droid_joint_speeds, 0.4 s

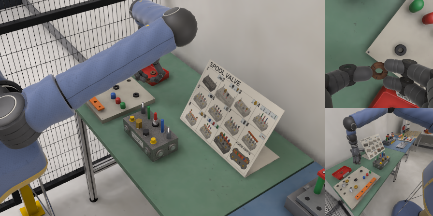R joints 110 16 -113 97 -71 17 51, 772 11 90, -1 0 -100, -47 88 0, 17, tips 0 -22 158, 15 17 160, -15 18 161. Torso joints 670. Base. Camera -191 -1191 1174, 51 59 -63, 75 -66 0

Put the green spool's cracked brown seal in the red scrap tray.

[-0.17, -0.37, 0.00, -0.61, -0.02, 0.08, 0.33, 0.99, 0.000, 0.000, 0.000, 0.000, 0.000, 0.000, 0.000, 0.000, 0.000, 0.002, 0.000, 0.000, 0.000]
